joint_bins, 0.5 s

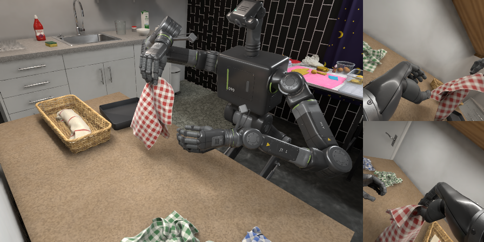R joints 109 35 -65 104 68 -77 44, 551 -55 313, 28 14 -95, 85 42 31, 0, tips 16 34 123, 21 48 125, 5 45 124, -12 47 121, -28 49 109. L joints 42 51 -38 120 34 -20 109, 536 92 178, 23 -97 -10, -97 -22 -11, 32, tips 15 -23 125, 21 -70 125, 4 -71 125, -13 -71 122, -28 -73 109. Torso joints 194. Base. Camera 1006 583 603, -59 -64 -50, -75 66 4

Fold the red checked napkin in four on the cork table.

142 114 113 134 105 90 184 0 128 128 128 128 128 128 128 128 128 128 128 128 128 128 128 110 97 143 130 91 117 127 85 128 128 128 128 128 128 128 128 128 128 128 128 128 128 128 129 128 128 128
